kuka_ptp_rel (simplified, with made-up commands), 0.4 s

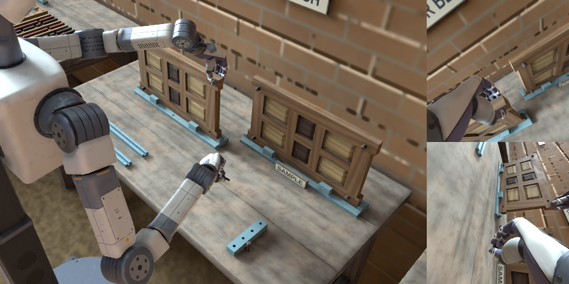R joints -14 30 -2 113 45 -39 -67, 486 -277 70, 59 -21 -78, 48 87 13, 5, tips 16 34 124, 24 54 125, 6 56 126, -10 42 56, -22 42 51. L joints 74 2 -68 69 39 -77 60, 666 -96 284, -1 -14 -99, -100 7 0, 21, tips 15 -28 125, 21 -64 125, 4 -64 126, -12 -64 121, -27 -64 109. Torso joints 740. Base. Camera -273 -920 1098, 56 50 -66, 67 -74 1

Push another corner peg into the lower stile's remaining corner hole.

R: PTP_REL {A1 3.84, A2 -1.88, A3 -9.43, A4 -2.92, A5 -7.13, A6 6.78, A7 -9.71}
R: GRIP(0.0)
L: PTP_REL {A1 -0.05, A2 -0.02, A3 -0.03, A4 -0.03, A5 -0.04, A6 0.05, A7 0.02}
L: GRIP(6.3)
L: SET_thumb({thumb_x 1.2, thumb_y 0.9, thumb_z 0.1})
L: SET_little({little_x 1.0, little_y 0.6, little_z 0.1})
